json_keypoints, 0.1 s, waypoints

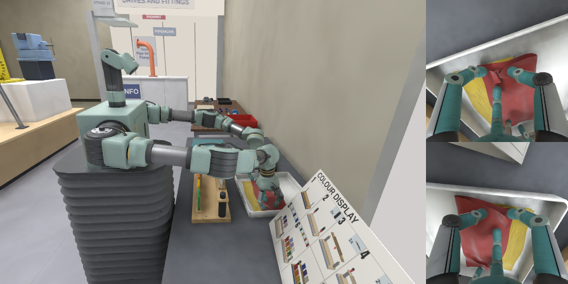R 644 -103 33, 14 0 -99, -90 42 -12, 42, tips 0 -29 147, 25 15 147, -25 14 147. L 651 91 33, 14 0 -99, 96 25 13, 42, tips 0 30 147, 25 -15 147, -25 -14 147. Base. Camera 332 -832 617, 8 93 -37, 100 -8 1
{"right": {"points": [627.5, -103.2, 151.8, 671.7, -116.1, 36.7, 616.0, -90.4, 29.1], "thumb": [0.0, -29.3, 147.0], "index": [24.9, 14.6, 146.9], "middle": [-24.7, 14.4, 146.9]}, "left": {"points": [634.7, 91.5, 151.5, 680.8, 98.6, 36.7, 621.2, 83.3, 28.6], "thumb": [0.0, 29.5, 146.6], "index": [25.0, -14.5, 146.6], "middle": [-25.0, -14.0, 146.7]}, "base": [0.0, 0.0, 0.000]}

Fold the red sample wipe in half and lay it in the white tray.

{"right": {"points": [625.4, -105.4, 151.9, 671.1, -118.2, 37.3, 614.7, -92.1, 29.1], "thumb": [0.0, -29.5, 147.2], "index": [24.9, 15.1, 146.9], "middle": [-25.5, 15.3, 147.1]}, "left": {"points": [632.2, 93.7, 151.3, 680.1, 100.8, 37.1, 619.8, 85.3, 28.2], "thumb": [0.0, 29.2, 146.5], "index": [25.2, -14.9, 146.8], "middle": [-25.1, -14.3, 146.7]}, "base": [0.0, -0.6, 0.000]}
